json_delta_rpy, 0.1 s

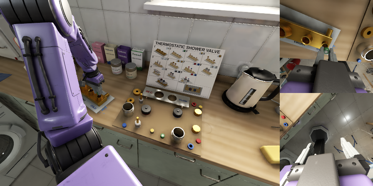R 353 -235 268, 0 0 -100, 0 -100 0, 94. L 271 589 101, 0 -1 -100, 36 -93 1, 19. Base. Head 47 46. Camera 105 60 604, 47 51 -72, 74 -68 0

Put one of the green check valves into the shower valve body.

{"left": {"position": {"x": 0.1, "y": 0.1, "z": -0.6}, "grip": 0.10}}
